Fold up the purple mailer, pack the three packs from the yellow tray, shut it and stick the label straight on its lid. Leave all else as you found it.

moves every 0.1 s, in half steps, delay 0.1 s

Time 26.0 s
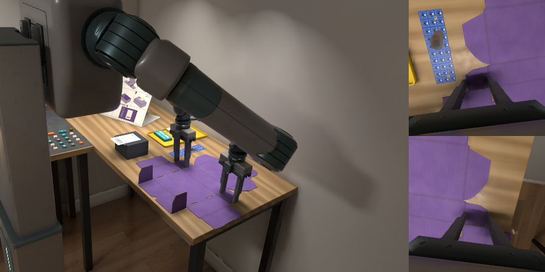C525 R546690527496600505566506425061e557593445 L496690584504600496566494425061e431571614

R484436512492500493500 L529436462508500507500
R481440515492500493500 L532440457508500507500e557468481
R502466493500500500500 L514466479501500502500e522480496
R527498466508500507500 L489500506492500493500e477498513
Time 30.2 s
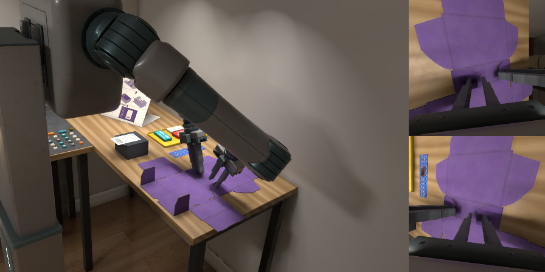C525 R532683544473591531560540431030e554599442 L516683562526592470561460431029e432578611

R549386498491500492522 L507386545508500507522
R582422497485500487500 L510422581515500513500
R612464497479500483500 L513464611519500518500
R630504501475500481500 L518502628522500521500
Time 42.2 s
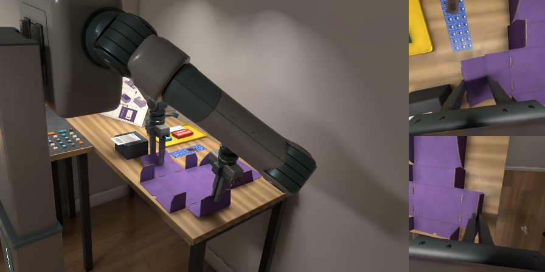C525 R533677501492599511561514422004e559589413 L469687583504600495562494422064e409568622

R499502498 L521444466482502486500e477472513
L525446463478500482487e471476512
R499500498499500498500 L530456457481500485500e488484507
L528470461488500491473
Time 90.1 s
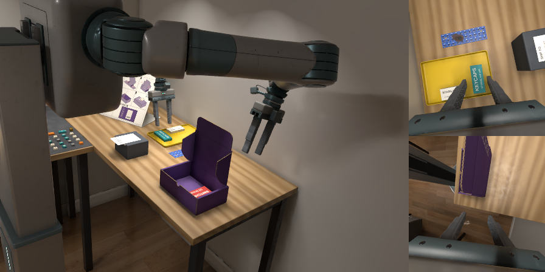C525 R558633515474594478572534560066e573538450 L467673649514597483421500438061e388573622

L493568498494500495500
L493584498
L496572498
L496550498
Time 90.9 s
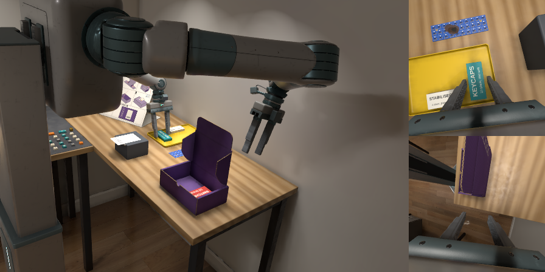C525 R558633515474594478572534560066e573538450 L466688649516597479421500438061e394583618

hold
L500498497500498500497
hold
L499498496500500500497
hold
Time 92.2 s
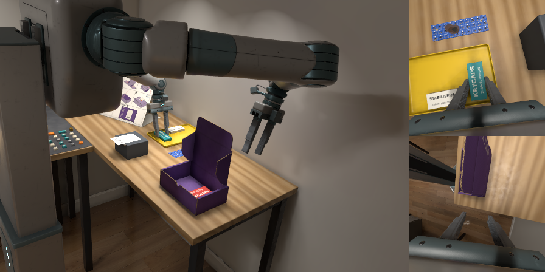C525 R558633515474594478572534560066e573538450 L466689649516597480422500438046e394583618

L501486494e508490504
L502466493
L505438484
L505414464
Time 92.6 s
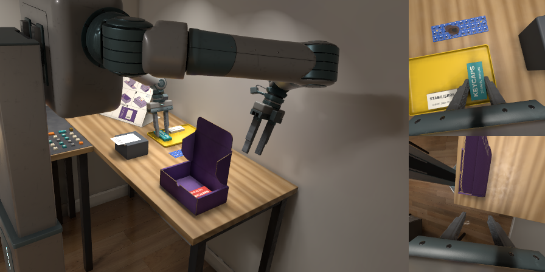C525 R558634515474594478572534560066e573538450 L467687648516597479421500438045e393582619

L503418458
L501444469
L499476483500500500500
hold
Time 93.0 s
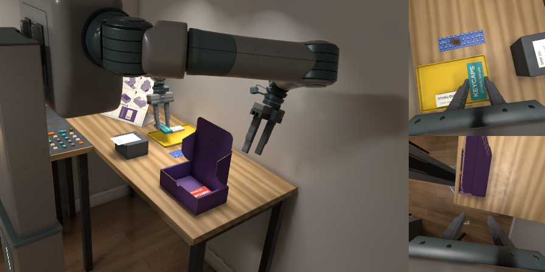C525 R558633515474594478572534560066e573538450 L467675643516597480422500438045e386575622

hold
hold
hold
hold
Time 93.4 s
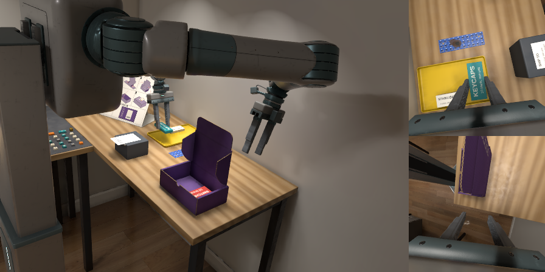C525 R558634515474594478572534560066e573538450 L467674643516597480422500438045e386575622

hold
R498496497 L499496498
L499496498
hold
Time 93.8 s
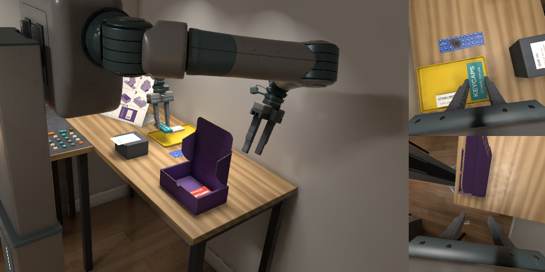C525 R558633515474594478572534560066e573538450 L467674643516597480422500438045e385575622

hold
L490486447500490500500
L480476396500478500500
L471468358500460500500e417474501
L469466349500446500500e417484494
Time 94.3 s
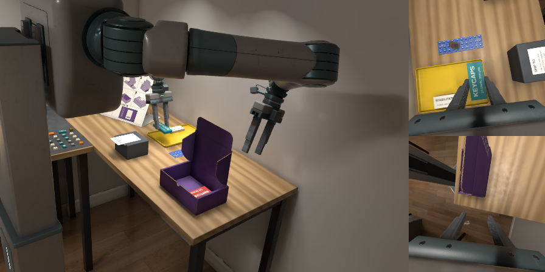C525 R558633515474594478572534560066e573538450 L466673636517597481425500434045e380573622

R499498496 L472466350499436498500
L479470352497434500500
L484472353497434500500
L492474352497432500500
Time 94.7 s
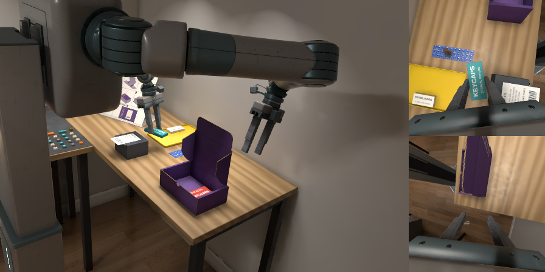C525 R558633514474594478572534560066e573538450 L461667611523597489451501413045e367571620

L501476348499430498500
L511478342499428498500
L523482340499426498500
L537488339499424498500
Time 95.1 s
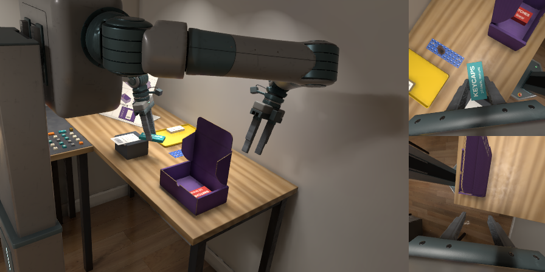C525 R558633515474594478572534560066e573538450 L461663586526597498489501401045e367579617

L550492342499424498500
L559494345499424498500e654644405
L565496346500426500500e664638382
L570498349500432500500e667622366
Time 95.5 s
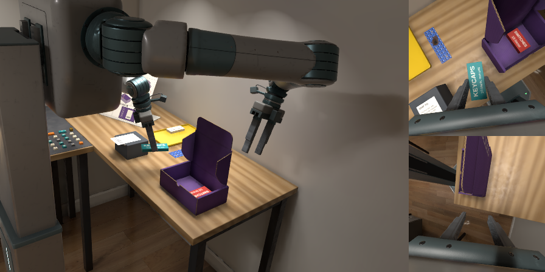C525 R558633515474594478572534560066e573538450 L469662559525596509533500406045e386602606

L583496365500444500500e658594365
L607488409500466500500
L627492458
L625518502
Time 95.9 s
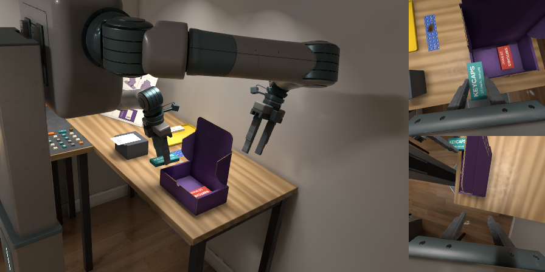C525 R558633514474594478572534560066e573538450 L483662536520597517563500422045e414619584

L602558520
L558604519499500498500e503508488
L520628510e476520486
L497620502e468524485
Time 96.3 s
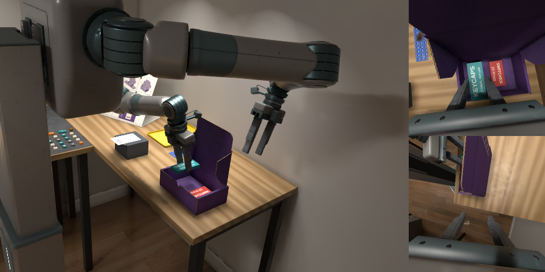C525 R559633514474594478572534560066e573538450 L502669537519597517565501424045e425619579

L493592501e473518488
L494558502
L497534502
hold
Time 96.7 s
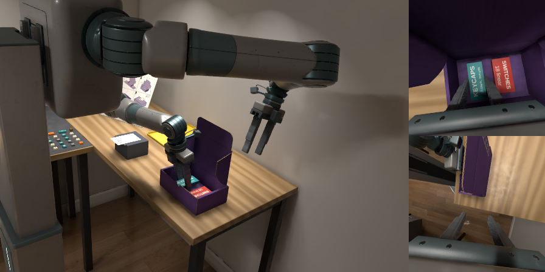C525 R558633514474594478572534560066e573538450 L502687537519597517565501424045e421623576

L496504501500500500512
L497500500
hold
hold
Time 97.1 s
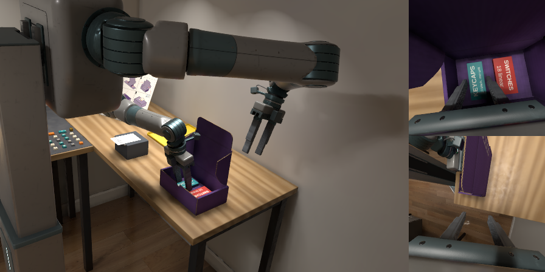C525 R558633514474594478572534560066e573538450 L502689537519597517565500424057e420623576

L496482498
L491434495
L477388493
L451364495e501476534
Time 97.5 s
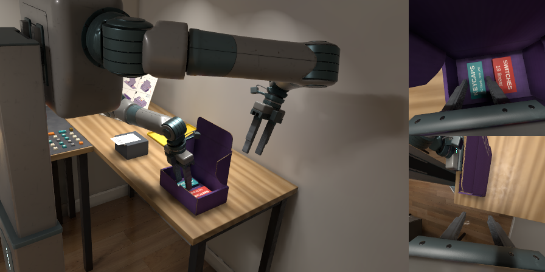C525 R558633514474594478572534560066e573538450 L502686537519597517565500424057e421623577

L426376512e480476546
L412410553e444468569
L412446599e412460586
L425472634502500499500e394446598
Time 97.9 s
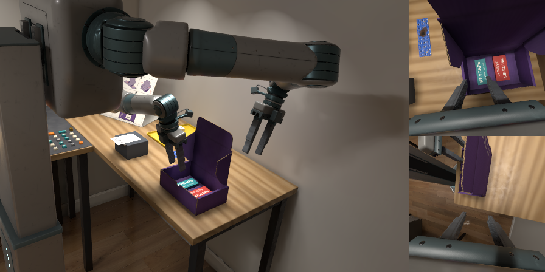C525 R558633514474594478572534560066e573538450 L492665539520596517565500424057e417619584

L438486649
L451492655502500499500
L457496657503500498500
L464498659
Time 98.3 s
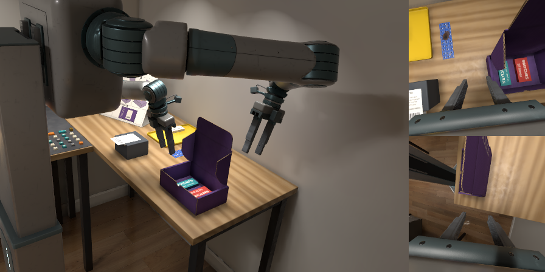C525 R558633515474594478572534560066e573538450 L481662563521596517565500424057e398609600

L469500659503500498500e410424557
L475502661503500498500
L481504662
L485508661504498495500
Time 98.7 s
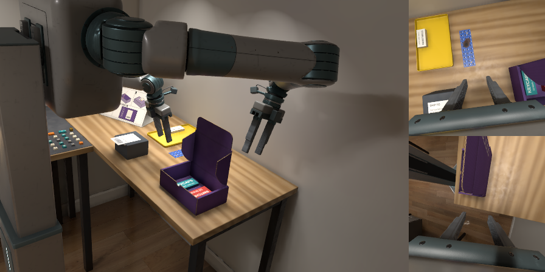C525 R558633514474594478572534560066e573538450 L475662590522596519564500424057e382597610

L491510661
L498512661504500495500
L505514660
L513518660505500496500e517478515
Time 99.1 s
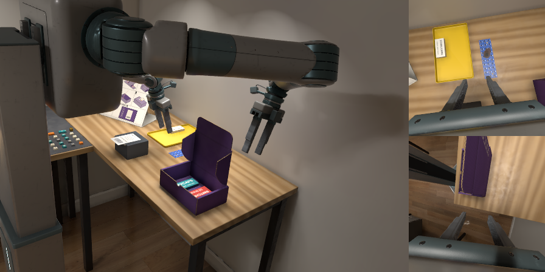C525 R558633515474594478572534560066e573538450 L474664618524595520565500424057e374588614

L519522658
L523522657505500496500
L526524654
L526524654
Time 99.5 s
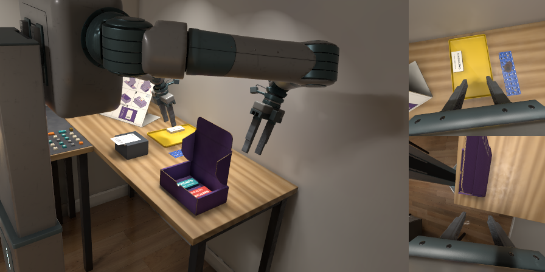C525 R558633515474594478572534560066e573538450 L476668646525594521565500424057e377585616

L524522638
L516514592
hold
hold
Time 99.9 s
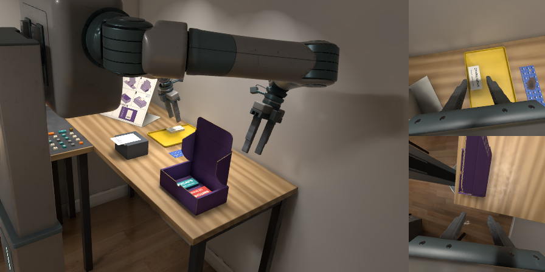C525 R558633515474594478572534560066e573538450 L480672670526594521565499424057e389585617

hold
hold
hold
hold
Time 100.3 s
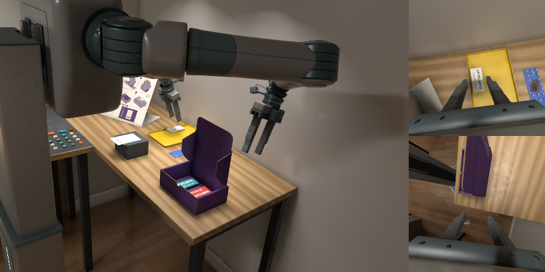C525 R558633514474594478572534560066e573538449 L481672671526594522565500424057e390585617

hold
R500500500 L503500498
hold
R499500498
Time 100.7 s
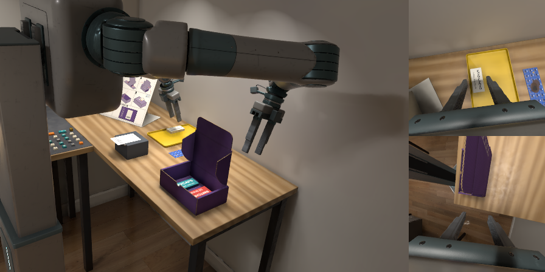C525 R558633515474594478572534560066e573538450 L481672671526594522565500424057e391586617

hold
hold
L500534500
L501568502
L500582500
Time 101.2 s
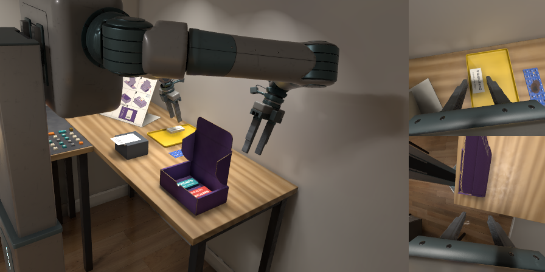C525 R558633515474594478572534560066e573538450 L481673672526594522565500424057e392586616

L502566499
L507538489
L514518479
L512504483
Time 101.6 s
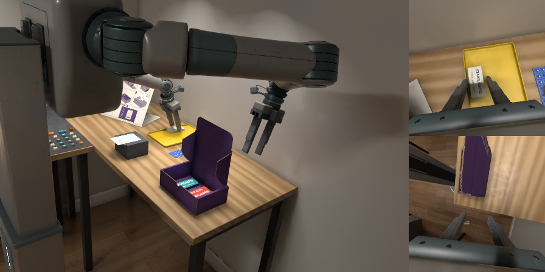C525 R558634515474594478572534560066e573538450 L482686672526594522565500424057e397592613

L504506489
L499508496
L499510498
hold
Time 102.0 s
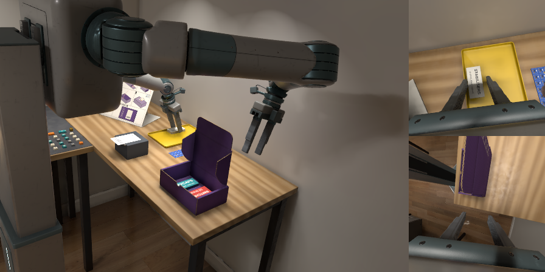C525 R558633515474594478572534560066e573538450 L483687670526594523565500424057e398593612

L499510498499500498497
hold
L499508496499500498497
hold
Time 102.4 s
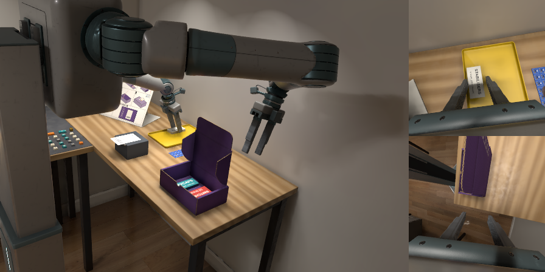C525 R558633515474594478572534560066e573539450 L483687670526594523565501424054e398593612

L499508496497500500497
hold
L499508496497500500497
hold
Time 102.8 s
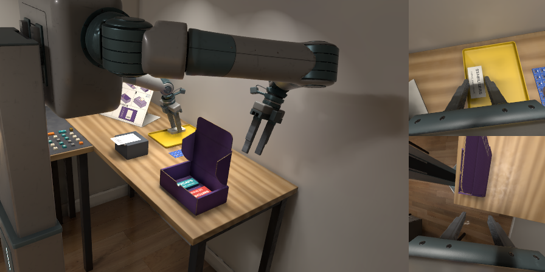C525 R558633515474594478572534560066e573539450 L483687670525594523565501424048e398593612

L501508494496500498497
hold
L499504493
L501488492e499490506
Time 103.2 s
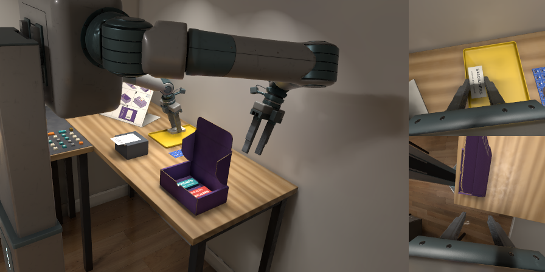C525 R558633515474594478572534560066e573539450 L483687670525594523565501424043e399593612

L502464486499500498497
L505432471499500498496
L504410459499500498508
L502428460
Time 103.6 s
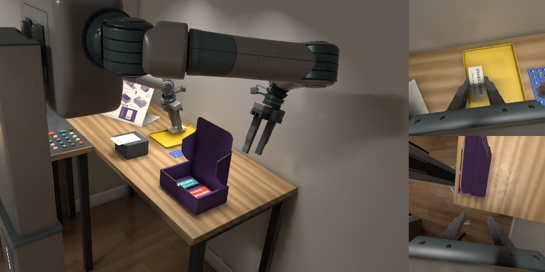C525 R558634515474594478572534560066e573539450 L484683669526594523565500424043e395590614

R499498496
hold
L500496497
hold
